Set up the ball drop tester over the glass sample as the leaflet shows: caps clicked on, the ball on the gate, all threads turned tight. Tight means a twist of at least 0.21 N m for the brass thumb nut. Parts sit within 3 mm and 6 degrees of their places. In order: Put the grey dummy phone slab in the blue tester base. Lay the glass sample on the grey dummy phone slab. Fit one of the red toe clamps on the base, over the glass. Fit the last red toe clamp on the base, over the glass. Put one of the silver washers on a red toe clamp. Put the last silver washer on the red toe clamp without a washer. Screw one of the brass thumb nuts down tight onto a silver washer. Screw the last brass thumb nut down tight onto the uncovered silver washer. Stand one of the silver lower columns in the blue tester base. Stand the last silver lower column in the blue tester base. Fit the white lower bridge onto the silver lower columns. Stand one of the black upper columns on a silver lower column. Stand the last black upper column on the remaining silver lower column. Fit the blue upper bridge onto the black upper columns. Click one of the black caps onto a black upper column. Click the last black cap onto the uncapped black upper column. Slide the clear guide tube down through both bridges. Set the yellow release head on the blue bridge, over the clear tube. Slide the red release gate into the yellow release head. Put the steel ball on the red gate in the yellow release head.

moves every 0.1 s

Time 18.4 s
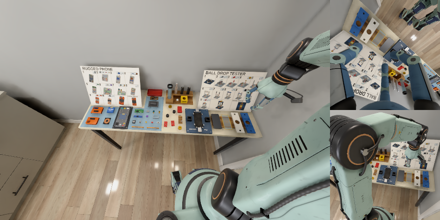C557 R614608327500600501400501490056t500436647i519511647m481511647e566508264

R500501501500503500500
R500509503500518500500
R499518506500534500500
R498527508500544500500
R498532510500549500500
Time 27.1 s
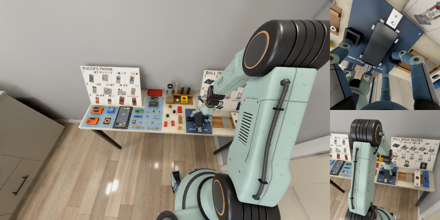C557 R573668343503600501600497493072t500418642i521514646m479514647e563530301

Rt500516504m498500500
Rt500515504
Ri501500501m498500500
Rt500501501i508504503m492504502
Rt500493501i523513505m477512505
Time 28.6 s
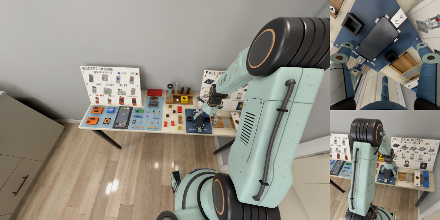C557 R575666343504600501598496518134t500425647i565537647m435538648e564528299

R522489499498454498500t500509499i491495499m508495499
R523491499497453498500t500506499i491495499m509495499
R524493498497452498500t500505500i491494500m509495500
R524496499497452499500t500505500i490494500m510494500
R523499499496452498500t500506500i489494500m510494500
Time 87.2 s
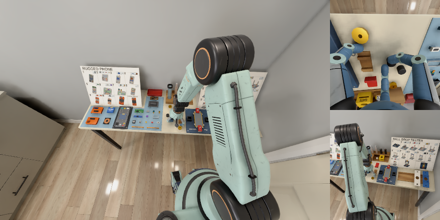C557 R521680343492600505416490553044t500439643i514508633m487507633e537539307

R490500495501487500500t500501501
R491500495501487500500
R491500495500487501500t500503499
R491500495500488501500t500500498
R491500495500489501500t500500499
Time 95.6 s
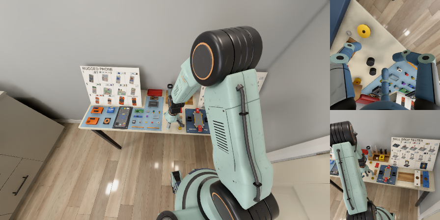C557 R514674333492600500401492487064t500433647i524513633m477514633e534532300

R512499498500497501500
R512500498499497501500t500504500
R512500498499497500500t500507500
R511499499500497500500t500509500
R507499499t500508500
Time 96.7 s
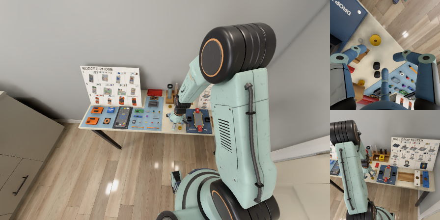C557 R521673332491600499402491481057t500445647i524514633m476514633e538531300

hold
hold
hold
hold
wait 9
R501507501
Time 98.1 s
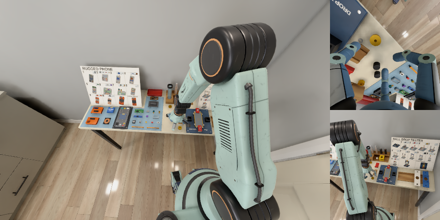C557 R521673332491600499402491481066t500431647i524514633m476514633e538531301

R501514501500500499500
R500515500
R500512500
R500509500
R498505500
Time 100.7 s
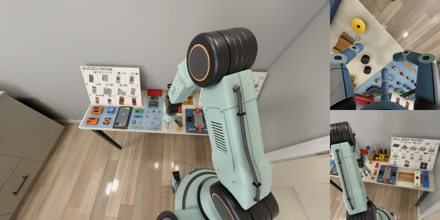C557 R510674333492600499402492481058t500444648i524514633m476514633e532533300

Rt500527499
R500499500t500518498
hold
R500500500t500506499
Rt500505498
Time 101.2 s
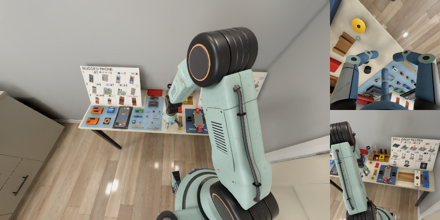C557 R510674333492600499402492481037t500475647i524514633m476514633e532533300

Rt500505497
Rt500504497
Rt500503497
Rt500503497
Rt500503497
R502500500t500504492i489494500m511494500
R510498502501504499500t500503492
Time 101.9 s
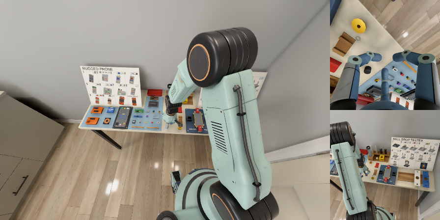C557 R511674333492600499402492481028t500484639i522513633m478513633e532533300

R520497503501508497500t500501494
R531501504500512496500
R537506506500515495500t500500499
R532509506500513496500
R522510504501509497500
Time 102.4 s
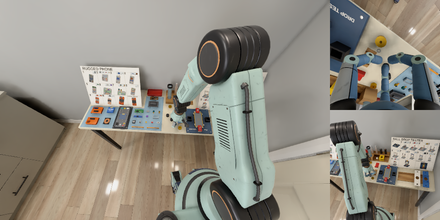C557 R525675335498600501400498500014t500485633i513508633m487508633e538533302

R511507502501505498500
hold
hold
hold
R500511500
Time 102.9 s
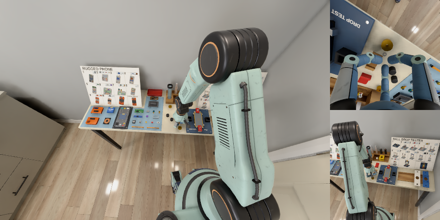C557 R529677336500600501400500507014t500485632i513508633m487508633e539534304

R500521501
R500520501500500499500
R500514500
R500507500
hold
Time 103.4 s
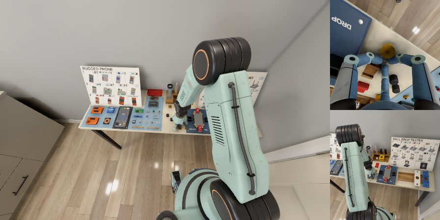C557 R529685336501600501400501507013t500485632i513507632m487508632e537540309

hold
Rt500504500i496498500m504497500
hold
Rt500504500i496498500m504497500
Rt500504500i496498500m504498500
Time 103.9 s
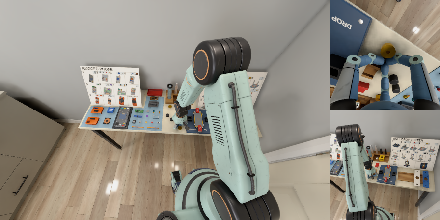C557 R529685336501600501400501507006t500489633i510506633m491505633e537541309

Rt500500499i499499499m501499499
Rt500502498i496498497m504498497
Rt500503497i496497496m505497496
hold
hold
R500500499m504498497
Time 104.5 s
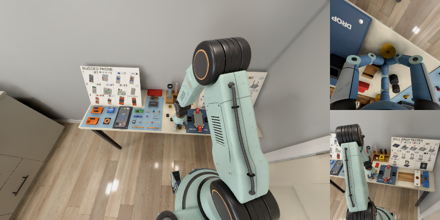C557 R529685336501600501400501507006t500489632i510505632m491505632e537541309

R500498499
R500495500
R502491500
R511482497
R522473494
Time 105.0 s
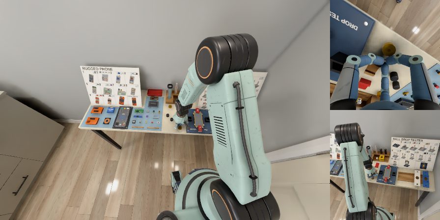C557 R531680335501600501400501507006t500489632i510505632m491505632e539537306

R538471490
R551476486
R556485484
R554494484499500500500
R543502487
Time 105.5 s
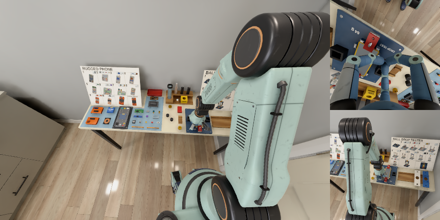C557 R557670328500600501400500507006t500489632i510505632m491505632e555526297

R530506491
R516505495
R505502498
hold
Ri495499497m504497497
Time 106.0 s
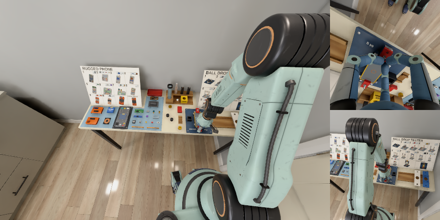C557 R565672325500600501400500507006t500489632i510505632m491505632e560527298

hold
R501503501
R501505501
R501505501
R501505501
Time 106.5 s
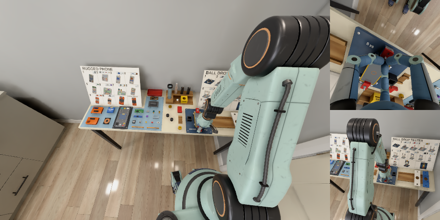C557 R565673325501600501400501507006t500489632i509506632m490505633e560528299

R500506500
R500507500
R500505500
hold
Ri496496497m505498497
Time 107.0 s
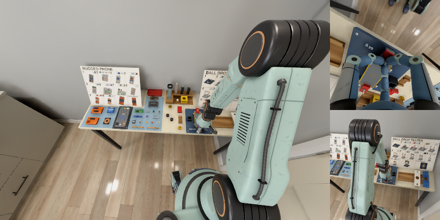C557 R565676325501600501400501507006t500489632i509507632m491505632e560530301

hold
Rt500502499i497497498m504499498
Rt500501499i499499499m501499499
Rt500499500i501501500m499500500
Rt500497500i503502500m497502500
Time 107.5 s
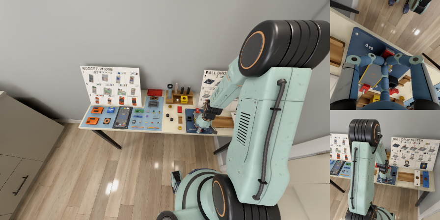C557 R565676325501600501400501507006t500489632i510506632m491505632e560530301

Rt500494500i505503500m495503500
Rm494503500
Rm496503500
Ri502500500
Rt500499500i501500500
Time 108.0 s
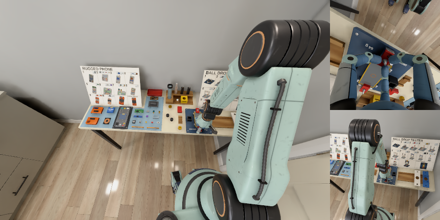C557 R565676325501600501400501507019t500482632i515509632m484509632e560530301

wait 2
R500498500
R500495500
R500491500
R499488500500499500500
R491485501500493500500
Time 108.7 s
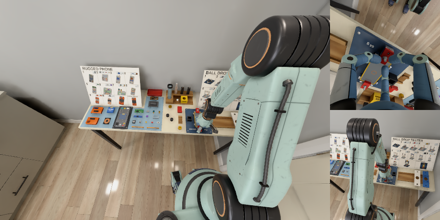C557 R565672325501600501400501506020t500482632i515509632m484509632e560527298

R479483503500486500500
R463486504500478500500
R451490505500471500500
R445497505500469500500
R448503504500471500500
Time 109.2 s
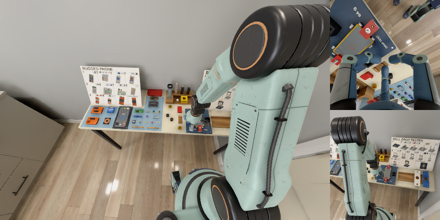C557 R544666328501600502407502463020t500482632i515509632m484509632e548523294

R460507502499477501500
R474509501500484501500
R487506501500492501500
hold
hold
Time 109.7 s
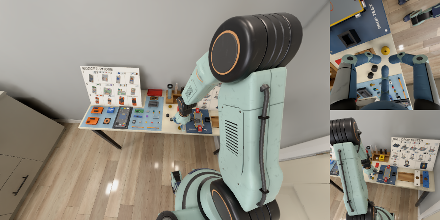C557 R532669329500600501419501441020t500482632i515509632m484509632e541526296

hold
hold
Rt500500501m500500501
Rt500492506i507504506m493504506
Rt500475514i524514515m477513515
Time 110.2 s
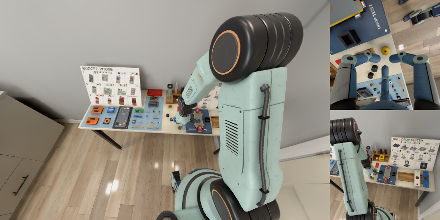C557 R532669329500600501419501441023t500480634i517510634m483510634e541526296

Rt500452515i540523515m461523515
Rt500452508i545526507m455526507
Rt500465500
Rt500482497i517510497m482510497
Ri507504498m493504498
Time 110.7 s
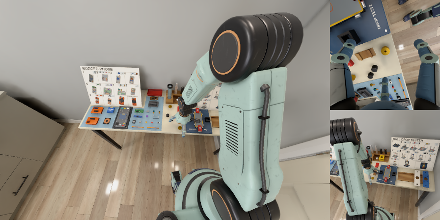C557 R532669329500600501419501441142t500420647i569540647m430540647e541526296

hold
Rt500504500i498499499m500500499
Rt500514503i489493503m509495502
Rt500531507i479488506m521488506
Rt500531505i479488504m521488505
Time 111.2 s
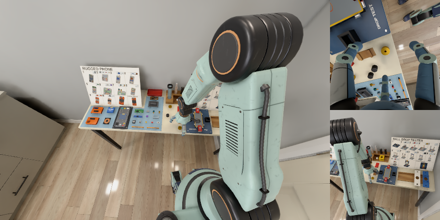C557 R532669329500600501419501441121t500435651i560535650m438536649e541526296

Rt500524502i479488502m521488503
Rt500514499i479488500m521488500
Rt500510498i482490498m517490499
Rt500509497i486492497m513492498
Rt500511495i491495497m510494497
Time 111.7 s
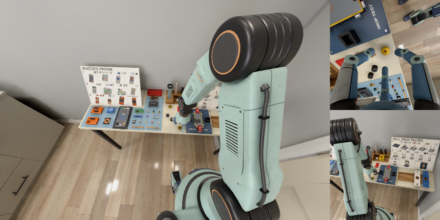C557 R532669329500600501419501441052t500466650i528516650m469518651e541526296

Rt500509496i493496497m507496497
Rt500506497m506497496
hold
hold
R500509500t500499500
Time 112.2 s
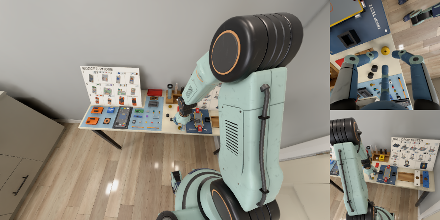C557 R532669329500600501419501441037t500474647i523513647m477514646e541526296

R499518499t500499500i500500499
R499521500
R500520500
R500518500
R500514500
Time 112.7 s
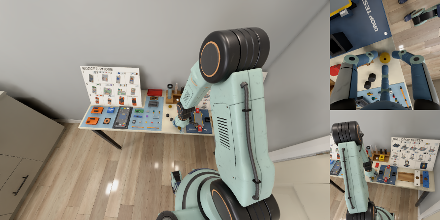C557 R531680329500600501419501441038t500473647i523513646m477514646e539534303

R500507500
hold
R500500500
hold
Rt500505500i496498500m504498500
hold
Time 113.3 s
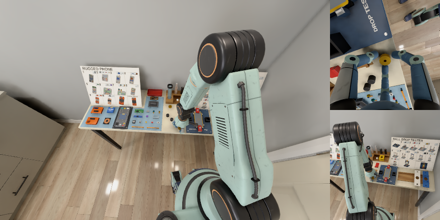C557 R531681329500600501419501441036t500474647i522513646m478513646e539535305

Rt500505500i496498500m504497500
Rt500505500i496498500m504497500
Rt500505500i496498500m504497500
Rt500505500i496498500m504498500
Rt500503498i497498498m504498498
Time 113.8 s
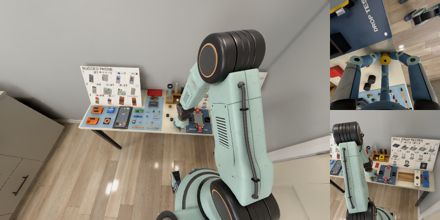C557 R531681329500600501419501441025t500480647i518511647m482510647e539535305

Rt500509495i490493494m511494494
Rt500514493i483489490m518490490
Rt500515493i482489490m519489489
hold
R500498500
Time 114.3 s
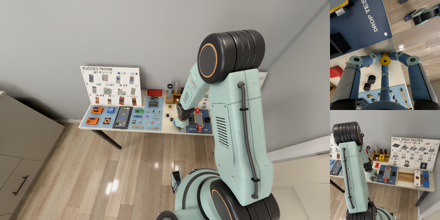C557 R531681329500600501419501441021t500482646i516510646m484509646e539535305

R500496500m518490490
R500493500
R501490499500499500500
R509482498500495500500
R519475498500489500500
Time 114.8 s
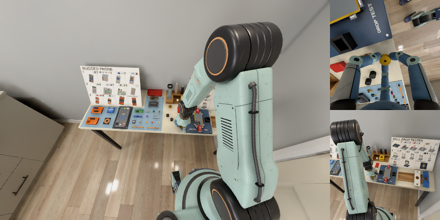C557 R534674328500600501423501437021t500482646i516510646m484509646e541531301

R536475496500483500500
R549478495500479500500
R554486495500478500500
R553493496499479500500
R541501497499483499500
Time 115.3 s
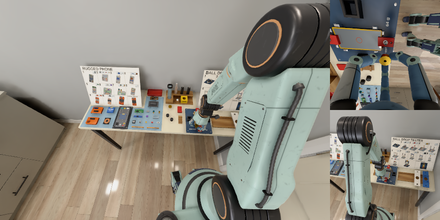C557 R560666326499600501451501413021t500482646i516510646m484509646e556523293

R528505498500488499500
R514505499500494499500
hold
hold
hold
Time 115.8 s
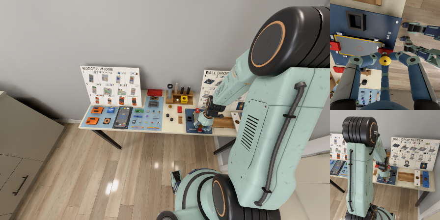C557 R565668325500600501458501409021t500482646i516510646m483509646e560524295

R501504500
R501507501
R501508501
R500507501500504500500
R500504500500523500500
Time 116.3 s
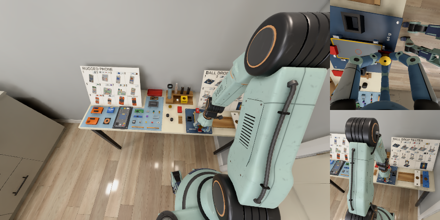C557 R565671325500600501452501412021t500482646i516510646m484510646e560526297

R500502500500544500500
R500501500500554500500
R500501500500555500500
R500501500500555500500
R500501500500556500500
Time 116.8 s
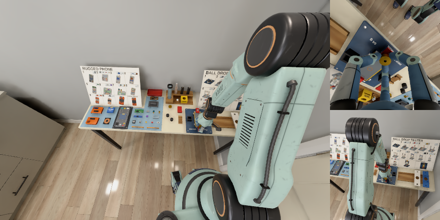C557 R566671325500600501400500494021t500482646i517510646m484510646e560526298

R500501500500555500500
R500501500500555500500
R500501500500555500500
R500501500500555500500
R500501500500556500500
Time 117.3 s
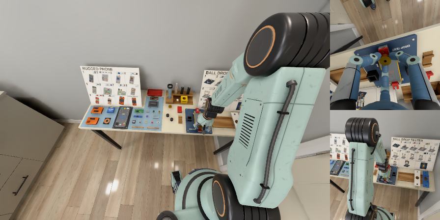C557 R566671325501600501436500577021t500482646i517510646m484510646e560526298

R500501500500556501500
R500501500500555501500
R500501500500554500500
R499501501500556500500
R500501501500556500500i482491491m517489490
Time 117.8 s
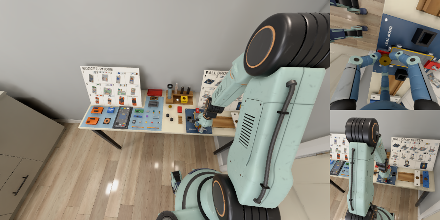C557 R565671325500600501545499590021t500482646i516510646m484510646e560526298

R500501501500556500500
R500501501501556500500
R500501501501555500500
R500501501500555500500
R500501501500556500500
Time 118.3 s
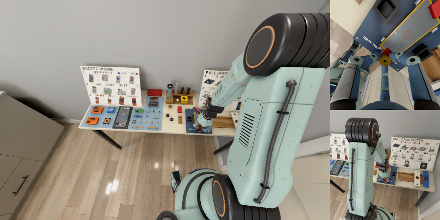C557 R565671325500600501599499517021t500482646i516510646m483509646e560527298

R500501500500556500500
R500501500500555500500
R500501501500555500500
R500501500501555500500
R500501500501555500500
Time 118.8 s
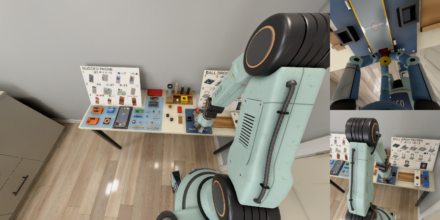C557 R565671325500600501563501423021t500482646i516510646m483509646e560526298

R500501500500555500500
R501501500500552500500
R500501500500532500500
hold
R500501500500502500500
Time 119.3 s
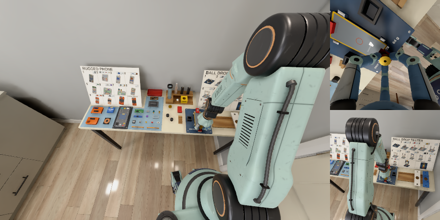C557 R565671325500600501498501400021t500482646i516510646m483509646e560527298

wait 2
Rt500510495i487492493m514492493
Rt500504499i495497498m505497498
Rt500499500i501501500m499500500
Rt500497500i503502500m497502500
Rt500497500
Ri502501500m498501500
Rt500498500
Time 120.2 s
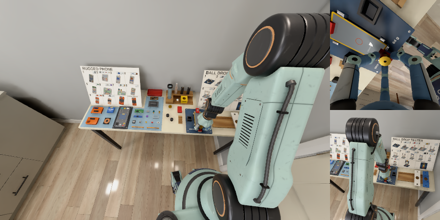C557 R565672325500600501497501400029t500478646i519512646m480511646e560527298

Ri501500500m499501500
R500500500500496500500i501500500
R500500500500476500500t500499500
R500500500500456500500
R500500500500447500500i501500500
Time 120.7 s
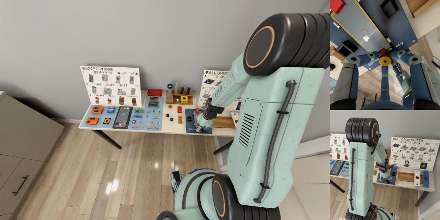C557 R565672325500600501541501409032t500476646i520512646m479512646e560527298

R500500500500444500500
R500499500500444500500
R500499500500445500500
R500500500500445500500
R500500500500445500500
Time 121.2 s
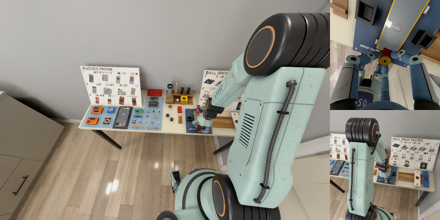C557 R565671325500600501600500491032t500476646i521512646m479512646e560527298

R500500500500445500500
R500500500500445500500
R500500500500444500500
R500500500500444499500
R500500500500445499500
